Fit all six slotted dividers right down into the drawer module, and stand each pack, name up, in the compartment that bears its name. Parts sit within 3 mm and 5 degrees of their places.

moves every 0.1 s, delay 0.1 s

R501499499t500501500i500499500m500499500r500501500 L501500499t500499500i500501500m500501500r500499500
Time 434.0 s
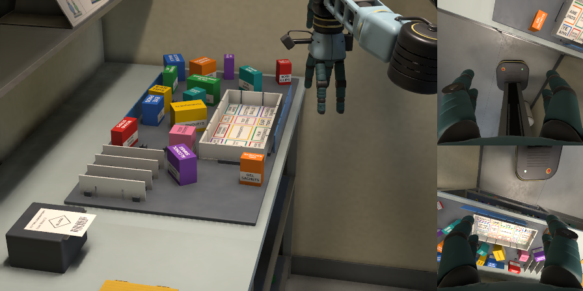C527 R560630661500600500507500400112t519434631i519566631m481566631r481434631e609588718 L551638579500600500492500600112t519566631i519434631m481434631r481566631e577593508

R499502497500498500500t500512500i500488500m500488500r500512500 L501501495t500488500i500512500m500512500r500488500
R495507494500494500500 L500504488t500488500r500488500
R487517487500485500500t500511499i500489499m500489499r500511499 L497510473500501500500t500489500i500511500m500511500r500489500
R478528479500476500500t500511499i500490499m500490499r500510499 L494517456500502500500t500489500i500511500m500511500r500489500
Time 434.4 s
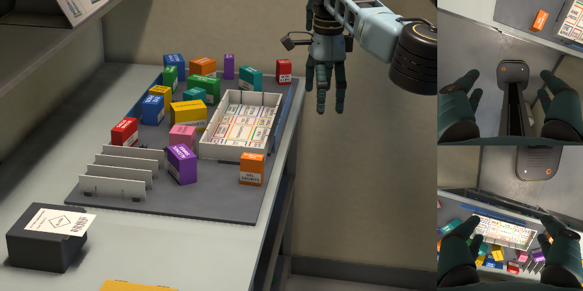C527 R560632660501600500510500401094t519445631i519555632m481555632r481445632e608588718 L550638578500600500492500600094t519555631i519444631m481444631r481556631e577593507

R469538472500467500500t500512500i500489500m500489500r500511500 L491523440500503500500t500489500i500511500m500511500r500489500
R462546466500460501500t500513500i500488500m500488500r500512500 L489528428500503500500t500489500i500511500m500511500r500489500
R459551463500456501500t500513500i500488500m500488500r500512500 L489531422500503500500t500489500i500511500m500511500r500489500
R457554462500454501500t500512500i500488500m500488500r500512500e447495464 L489532419500503500500t500489500i500511500m500511500r500489500
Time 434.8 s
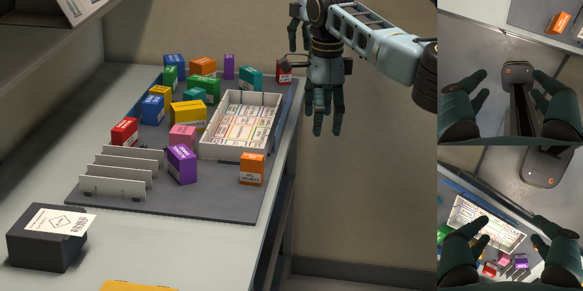C527 R550643652501600500542500409066t519460631i519543631m481543631r481457631e599584713 L548645561500600500495500600069t519542631i519456632m481456632r481544631e584597496

R457554462499453502500t500512500i500488500m500488500r500512500e447501459 L489532418499504500500t500489500i500511500m500511500r500489500
R457555462499453502500t500511500i500488500m500488500r500512500 L489532418499504500500t500488500i500511500m500511500r500488500
R458553463499454502500t500505500i500489500m500489500r500511500 L489532418499504500500t500488500i500512500m500512500r500488500
R459551464499456501500t500504500i500495500m500495500r500505500 L489532418499504500500t500487499i500513499m500513499r500487499
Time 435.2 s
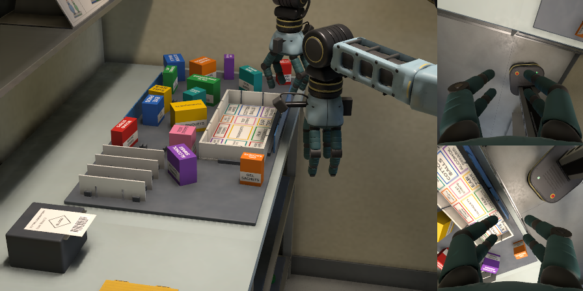C527 R537659641501600501579499439038t519475631i519529631m481529631r481471631e583583701 L544655536500600501499499600041t519527632i519469632m481469632r481530632e596601482

R466543470499463501500t500501500 L489531420i500513499m500513499r500487499
R474533477499472502500t500507499i500491498m500491498r500509498 L490530424499503501500t500494500i500508500m500508500r500492500
R484521485499482502500t500501500i500498500m500498500r500502500 L492525436499503501500t500496500i500505500m500505500r500495500
R492511492t500505499i500491498m500491498r500509498 L494518452t500499500
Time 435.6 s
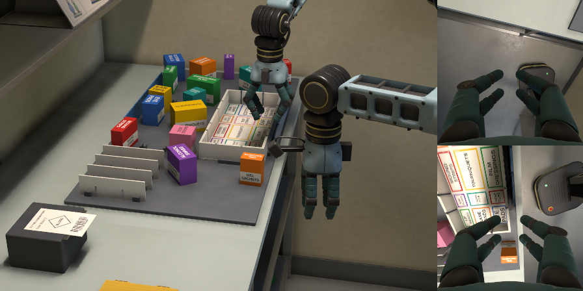C527 R527672631501600500596499473026t519479631i519522631m481522631r481478631e572589689 L541665512500600500502500600018t519516631i519482631m481482631r481518631e607604476

Rt500497501i500502501m500502501r500498501 L496511470t500494498i500510497m500510497r500490497
R499502500500498501500 L498506484t500499500i500501500m500501500r500499500
R500500501i500504501m500504501r500496501 Lt500494498i500509497m500509497r500491497
Rt500499500 Lt500502501i500499501m500499501r500502501
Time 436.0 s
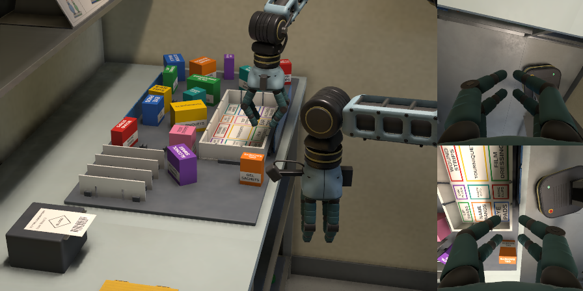C527 R525674630500600500598500479028t519477631i519522631m481522631r481478631e570591686 L539669502500600500504500600009t519512630i519487630m481487630r481513630e610605474

L501499500500500500500i500498501m500498501
hold
hold
hold
hold
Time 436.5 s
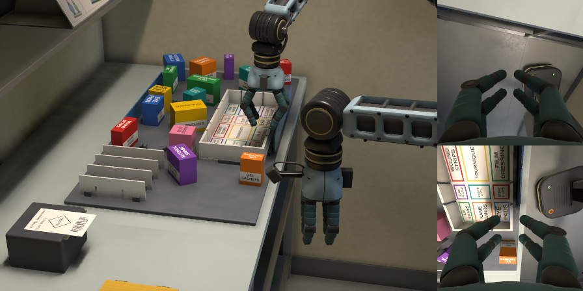C527 R525674630500600500598500479030t519477631i519523631m481523631r481477631e570591686 L539669502500600500504500600011t519514631i519486631m481486631r481514631e611605474

hold
R502499501 L502499502
hold
hold
L501499501
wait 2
R501509501
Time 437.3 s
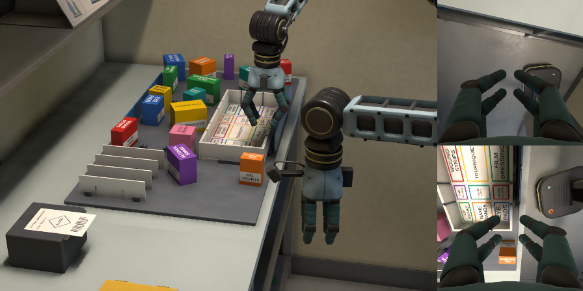C527 R525674630500600500598500479030t519477631i519523631m481523631r481477631e570591686 L540669502500600500504500600011t519514631i519486631m481486631r481514631e611605474

R500518501
R500525502
R499527502
R500525502500501500500
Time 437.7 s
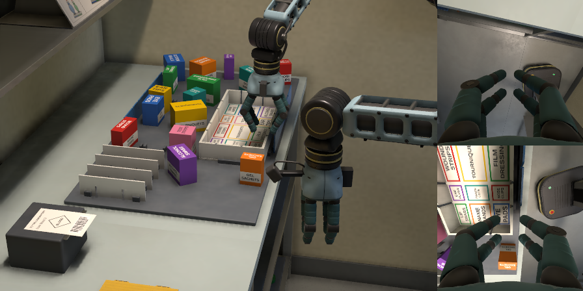C527 R525679630500600500598500479030t519477631i519523631m481523631r481477631e569593685 L540669502500600500504500600011t519514631i519486631m481486631r481514631e611605474

R500520501
R500517501
R501514500
R501511500
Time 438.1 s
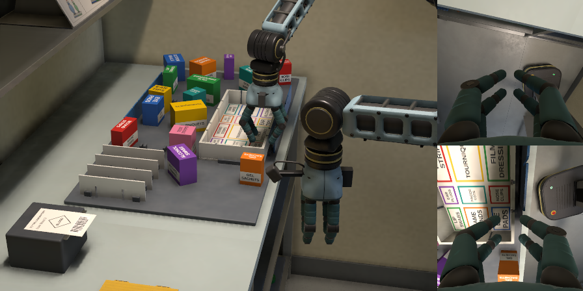C527 R525685631500600500598500478030t519477631i519523631m481523631r481477631e568596684 L540669502500600500504500600011t519514631i519486631m481486631r481514631e611605474

R501508500
R501505502
R502503504
R503501507
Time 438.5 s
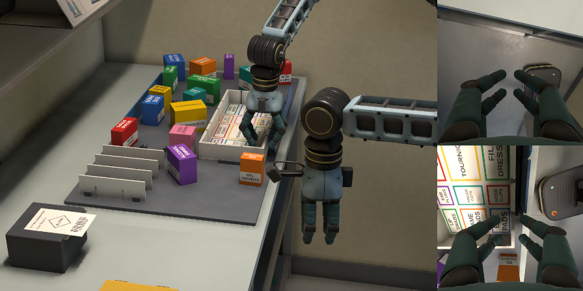C527 R525688631500600500598500478030t519477631i519523631m481523631r481477631e568598683 L540669502500600500504500600011t519514631i519486631m481486631r481514631e611605474

R503500509
R503499511e503496505
R504499513 Le497496501
R504499514
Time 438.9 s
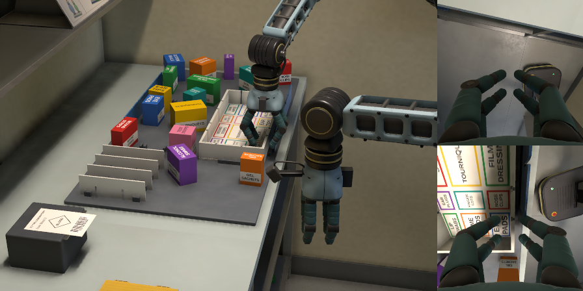C527 R525688633500600500598500478030t519477631i519523631m481523631r481477631e569598685 L540669502500600500504500600011t519514631i519486631m481486631r481514631e611605474

R504500514
R504500514
R504500514
R504499514
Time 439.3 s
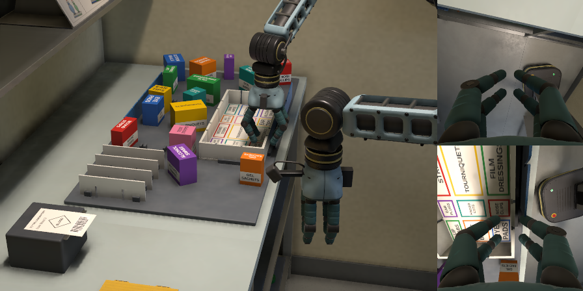C527 R526688637500600500598500478030t519477631i519523631m481523631r481477631e570596688 L540669502500600500504500600011t519514631i519486631m481486631r481514631e610604474

R504499514
R504499514
R504500513
R504500513
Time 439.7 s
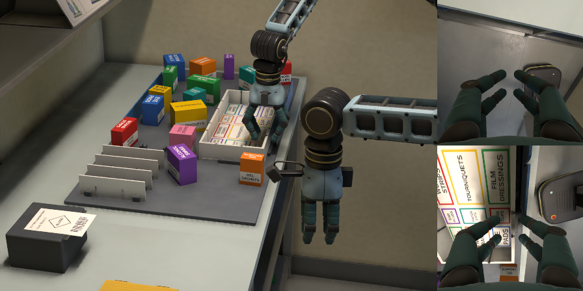C527 R527688641500600500598500478030t519477631i519523631m481523631r481477631e572596691 L540669502500600500504500600011t519514631i519486631m481486631r481514631e610604474

R504500513
R504499514
R504499514
R505500514
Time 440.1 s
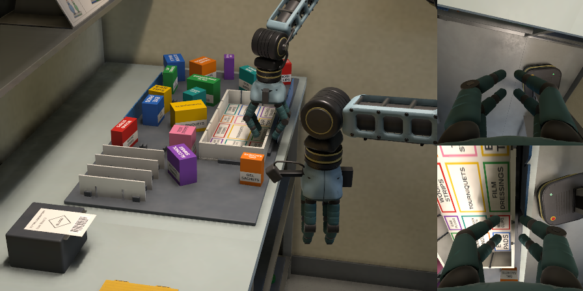C527 R528688645500600500598500478030t519477631i519523631m481523631r481477631e574596694 L540669502500600500504500600011t519514631i519486631m481486631r481514631e610604474

R504500513
R504500510
R503499507
R502498503
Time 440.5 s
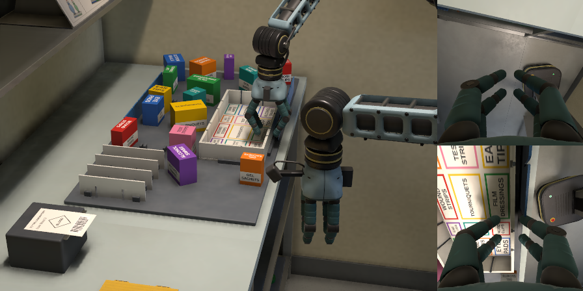C527 R529688649500600500598500478030t519477631i519523631m481523631r481477631e576596696 L540669502500600500504500600011t519514631i519486631m481486631r481514631e610604474

R501498500
R500498499
hold
hold
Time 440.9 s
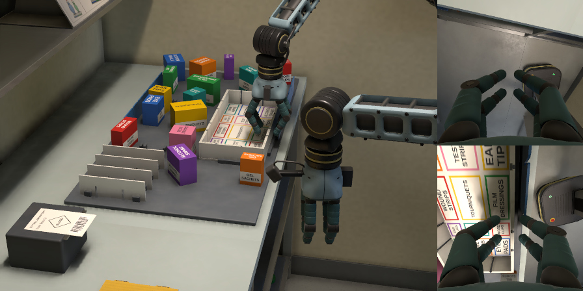C527 R529688649500600500598500478030t519477631i519523631m481523631r481477631e576596697 L540669502500600500504500600011t519514631i519486631m481486631r481514631e610604474

hold
R501491500
R501480500
R501460500
R501445500
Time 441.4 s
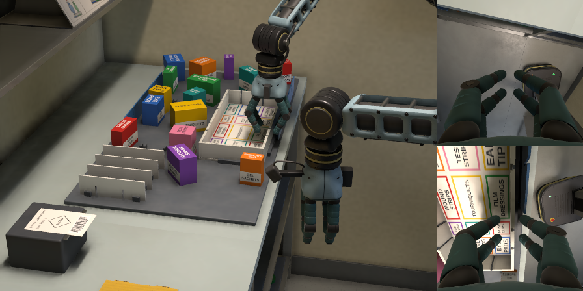C527 R529686649500600500598500478030t519477631i519523631m481523631r481477631e577595697 L540669502500600500504500600011t519514631i519486631m481486631r481514631e610604474

R501444501
R502455501
R501471501
R501485500
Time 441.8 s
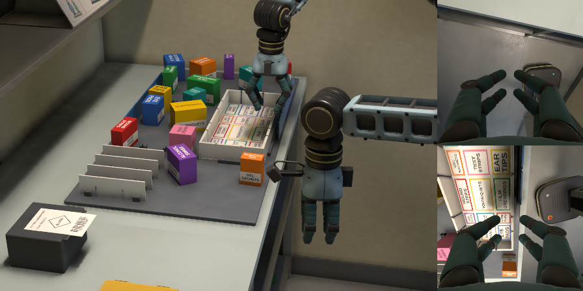C527 R529671649500600500598501478030t519477631i519523631m481523631r481477631e580590700 L540669502500600500504500600011t519514631i519486631m481486631r481514631e610604474

hold
hold
hold
hold
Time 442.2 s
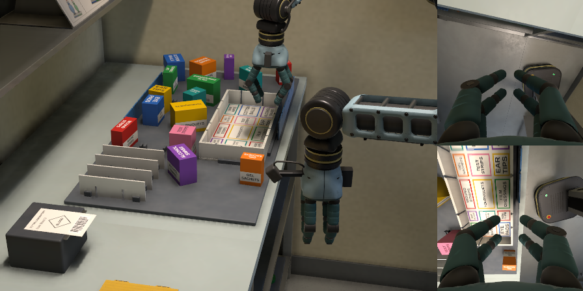C527 R529667649500600500598500478030t519477631i519523631m481523631r481477631e581589700 L540669502500600500504500600011t519514631i519486631m481486631r481514631e610604474

R498499502
R486496507499499503500
R464491520498499508500e500505501
R439484540498499513500e500514503
R422479567499501517500e504520507
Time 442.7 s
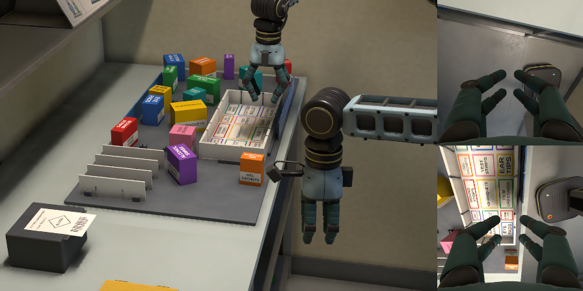C527 R523666651496600499598503479030t519477631i519523631m481523631r481477631e581590701 L540669502500600500504500600011t519514631i519486631m481486631r481514631e610604474

R417476597502503519500e506525509
R428478621505505518500e507526510 L501499501
R448484633507507515500e509525511
R471490627508508511500e510522510 Le498499501
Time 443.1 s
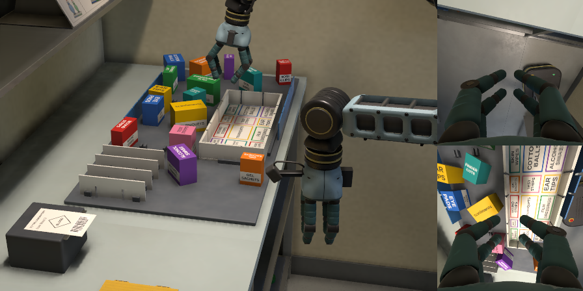C527 R501660673481598499596518477030t519477631i519523631m481523631r481477631e582595702 L539669502500600500504500600011t519514631i519486631m481486631r481514631e610604474

R488496603507507507500e508515507
R498498567506505504500e505509504
R501499536e504504502
Re501503500
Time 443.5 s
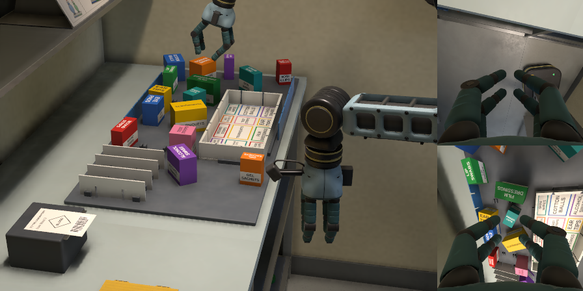C527 R492658706473596506592528472030t519477631i519523631m481523631r481477631e584601705 L540668502500600500504500600011t519514631i519486631m481486631r481514631e610604474

hold
hold
hold
hold
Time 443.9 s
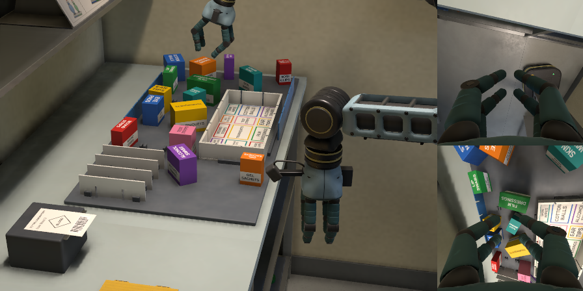C527 R492658710472596509591529472030t519477631i519523631m481523631r481477631e585601706 L540669502500600500504500600011t519514631i519486631m481486631r481514631e610604474

B504497501
B513490505
B525480509
B536470513
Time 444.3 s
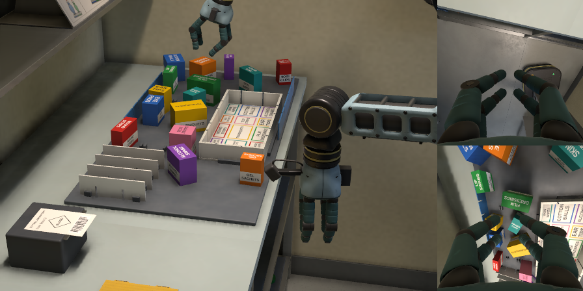C527 R489656710471595509591530473030t519477631i519523631m481523631r481477631e582601707 L538668503500600500503500600011t519514631i519486631m481486631r481514631e609604475

B544464515
B547463516
B544465516
B537470514
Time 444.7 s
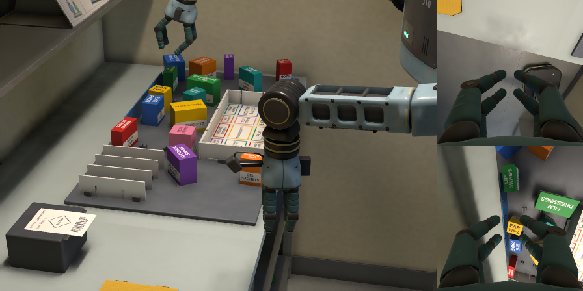C527 R464659717472596507593529477030t519477631i519523631m481523631r481477631e560602715 L521669512500600500499500600011t519514631i519486631m481486631r481514631e596604485

B527477510
B515488505
hold
hold
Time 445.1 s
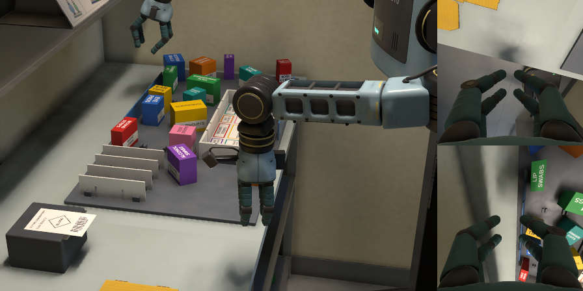C527 R451658720472596507593529479030t519477631i519523631m481523631r481477631e544601722 L513669516500600500496500600011t519514631i519486631m481486631r481514631e587604492

hold
hold
hold
hold
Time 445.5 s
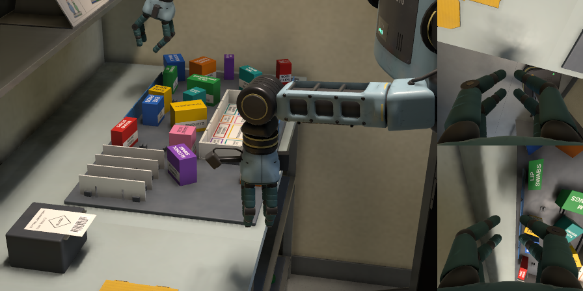C527 R452657719471596507593530479030t519477631i519523631m481523631r481477631e544601721 L515669515500600500496500600011t519514631i519486631m481486631r481514631e587604492

hold
hold
hold
hold
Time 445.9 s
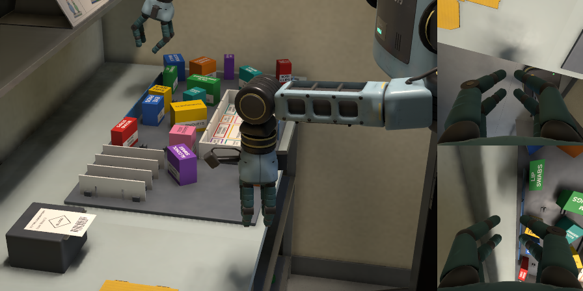C527 R452658719471596507593529479030t519477631i519523631m481523631r481477631e544601721 L514668515500600500496500600011t519514631i519486631m481486631r481514631e587604492

R501500500
hold
hold
R502502500t500502500i500498500m500498500r500502500
R502515500t500506500i500495500m500495500r500505500
